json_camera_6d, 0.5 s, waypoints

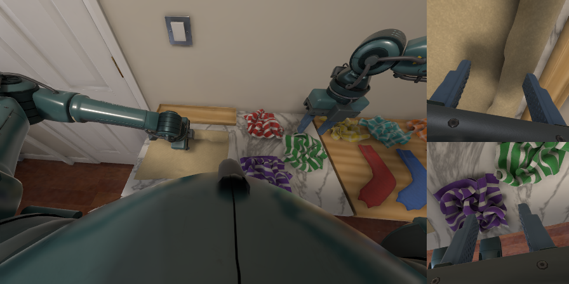R 293 -38 425, 0 59 81, 99 8 -6, 49. L -109 -12 595, 5 17 98, 6 -98 16, 64. Base. Head 6 54. Camera 1376, 0 -58 -81
{"right": {"position": [0.293, -0.038, 0.425], "rotation": [0.101, -0.804, 0.586, 0.995, 0.083, -0.057], "gripper": 0.049}, "left": {"position": [-0.109, -0.012, 0.595], "rotation": [-0.997, -0.051, 0.062, 0.061, -0.985, 0.163], "gripper": 0.064}, "base": [0.000, 0.000, 0.000], "head": [0.098, 0.951]}

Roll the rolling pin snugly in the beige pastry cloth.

{"right": {"position": [0.293, -0.038, 0.425], "rotation": [0.101, -0.804, 0.586, 0.995, 0.083, -0.057], "gripper": 0.049}, "left": {"position": [-0.108, -0.038, 0.587], "rotation": [-0.997, -0.052, 0.056, 0.067, -0.949, 0.308], "gripper": 0.067}, "base": [0.000, 0.000, 0.000], "head": [0.099, 0.949]}
